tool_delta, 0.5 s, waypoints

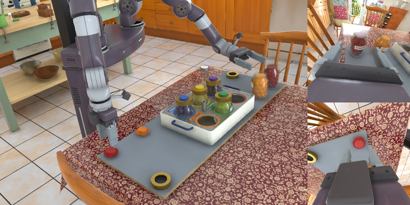R -209 576 828, 0 100 1, -67 -1 74, 53. L 425 557 1306, 60 17 -78, -79 1 -61, 94. Base. Camera 660, -5 48 88, 100 10 0

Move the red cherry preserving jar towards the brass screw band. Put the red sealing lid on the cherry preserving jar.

R499501543501500500500 L488499583499500500500 B500500500
